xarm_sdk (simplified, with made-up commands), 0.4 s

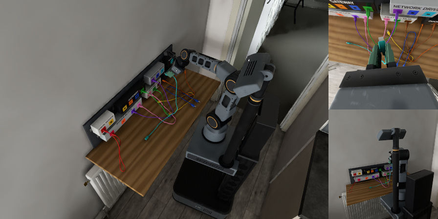R 426 -120 1214, 55 8 -83, 13 -99 -1, 15. Base. Camera 33 859 2099, 26 -59 -76, -91 -40 0
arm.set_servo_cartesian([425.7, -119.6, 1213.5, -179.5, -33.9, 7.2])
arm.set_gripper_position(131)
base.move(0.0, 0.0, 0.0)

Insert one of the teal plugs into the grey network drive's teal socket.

arm.set_servo_cartesian([440.7, -214.3, 1166.2, -180.0, -26.6, 0.5])
arm.set_gripper_position(0)
